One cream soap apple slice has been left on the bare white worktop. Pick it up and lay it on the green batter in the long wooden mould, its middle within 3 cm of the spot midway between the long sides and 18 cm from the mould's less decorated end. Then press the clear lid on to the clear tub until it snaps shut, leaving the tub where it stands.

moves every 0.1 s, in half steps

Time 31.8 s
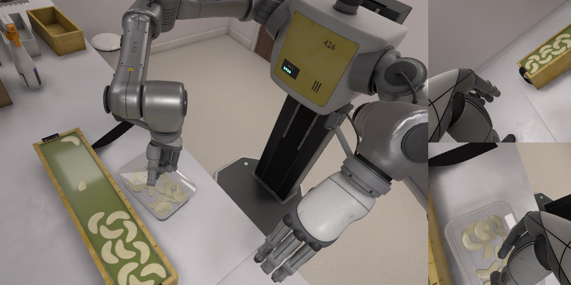C548 R485642342488583445518556581011t516530622i519566621m507547580r489543571e477575430 L547606296500600500577500563104t509510633i525388635m507387635r489387631e639605298

Ri498510504
R499524496i498512504
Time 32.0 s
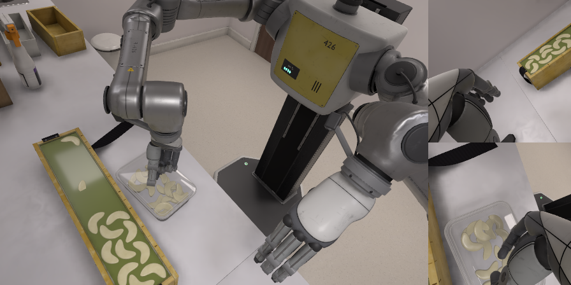C548 R485642342488583445518556581010t516530622i519566621m507547580r489543571e477575429 L547606296500600500577500563104t509510633i525388635m507387635r489387631e639605298

Ri497513505
Ri497515505
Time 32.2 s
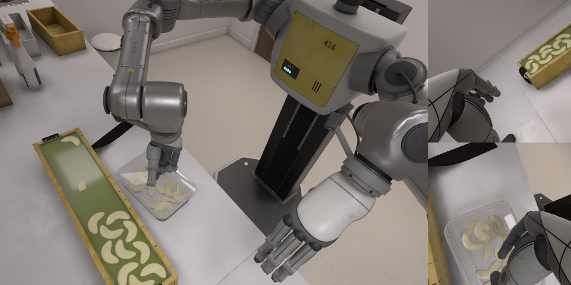C548 R485642342488583446518556581010t516530622i519566622m507547580r489543571e477575429 L547606296500600500577500563104t509510633i525388635m507387635r489387631e639605298

Ri497516505
Ri497517505
Ri497518505
Ri497518505
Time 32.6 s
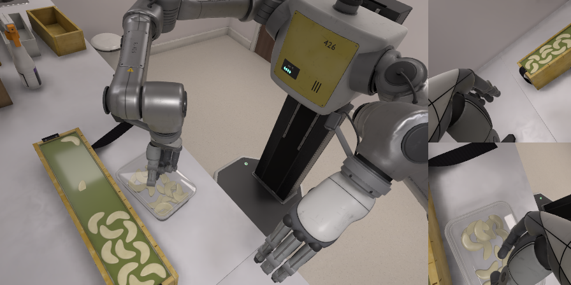C548 R485642342488583446518555581011t516530622i518567623m507547580r489543571e477575429 L547606296500600500577500563104t509510633i525388635m507387635r489387631e639605298

R498514498t500498500i497522504
R500498498t499494500i496527503
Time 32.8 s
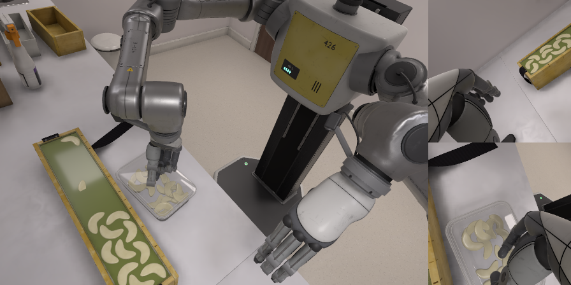C548 R485641342488583446518556581013t516529622i518570624m507547580r489543571e478574429 L547606295500600500577500563104t509510633i525388635m507387635r489387631e639605298

R500472500t499491500i496531501
R501440506t498489502i496532500
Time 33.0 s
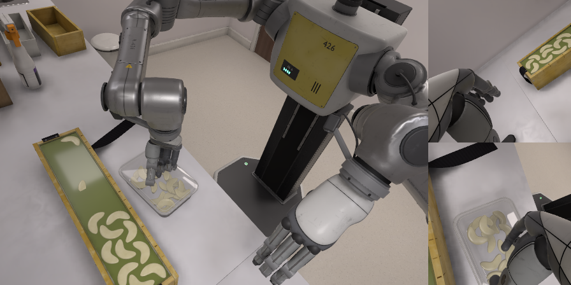C548 R485638341488583445518556581031t515523622i515592625m507547580r489543571e477573429 L547606295500600500577500563104t509510633i525388635m507387635r489387631e639605298

R511420522t498489505i499527501
R524418544t497488507i501501506
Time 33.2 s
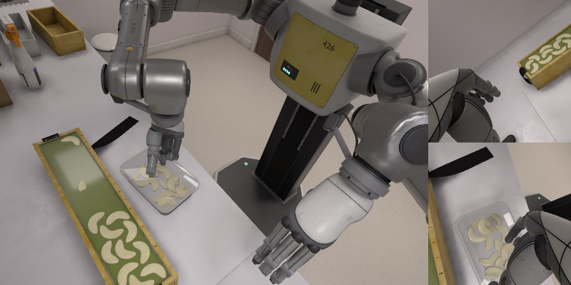C548 R487629344488582444518557580046t514516626i514608626m507547580r489543571e477568432 L547606295500600500578500563104t509510633i525388635m507387635r489387631e639605298

R536428561t498491506i502488507
R541438570t499497503i502484505
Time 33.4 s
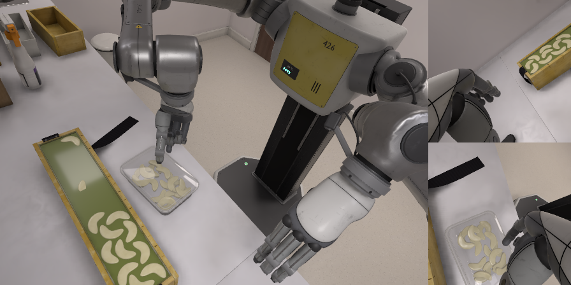C548 R491621351488581443518558579046t512510630i515597631m507547580r489543571e475563437 L547606296500600500577500563104t509510633i525388635m507387635r489387631e639605298

R541446570
R541452568i500496500
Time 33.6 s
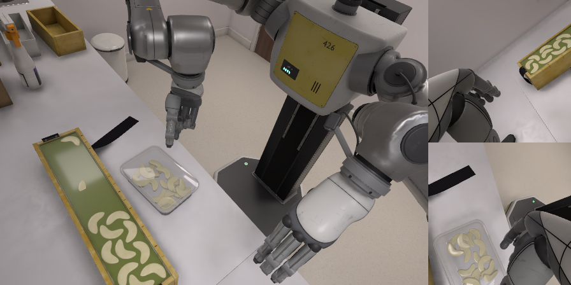C548 R495616358488581443518558579042t512511631i516592632m507547580r489543571e473559442 L547606295500600500577500563104t509510633i525388635m507387635r489387631e639605298

R536458559
R526470546i500499500
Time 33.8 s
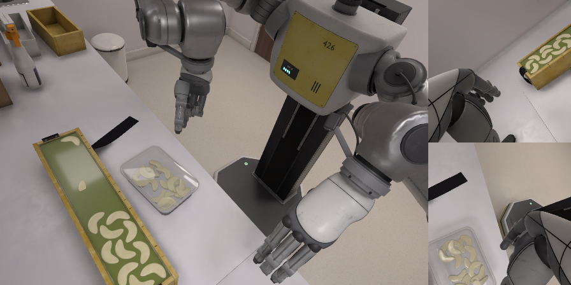C548 R498612364487581443518558579042t512511630i516591632m507547580r489543571e472556447 L547606296500600500577500563104t509510633i525388635m507387635r489387631e639605298

R514482528
R506492513
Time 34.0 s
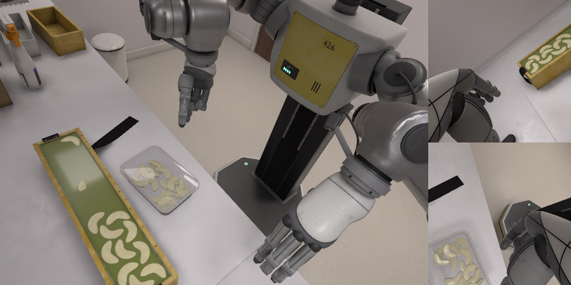C548 R500610366488581443518558579042t512511630i516591632m507547580r489543571e471555449 L547606296500600500577500563104t509510633i525388635m507387635r489387631e639605298

hold
R500498502502500500500
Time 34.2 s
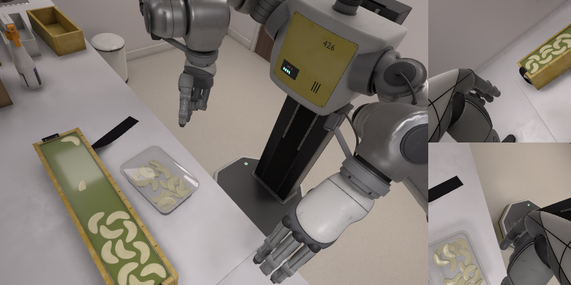C548 R500610366488582444518558580042t512511630i516591632m507547580r489543571e471555449 L547606295500600500577500563104t509510633i525388635m507387635r489387631e639605298

hold
hold
